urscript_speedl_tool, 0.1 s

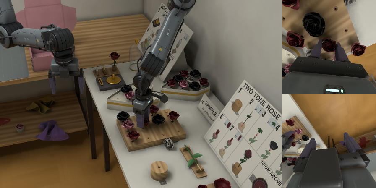R -270 787 1164, 0 100 0, -100 0 -7, 94. L 17 980 1218, 1 100 0, -44 0 -90, 43. Base. Camera 1048, 0 57 82, 100 -1 0

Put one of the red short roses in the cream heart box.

speedl(in_tool([0.000, 0.000, 0.000, 0.00, 0.00, 0.00]), a=5) # right
rq_move(0) # right
speedl(in_tool([0.000, 0.000, 0.000, 0.00, 0.00, 0.00]), a=5) # left
rq_move(163) # left
set_base([0.000, 0.000, 0.00])
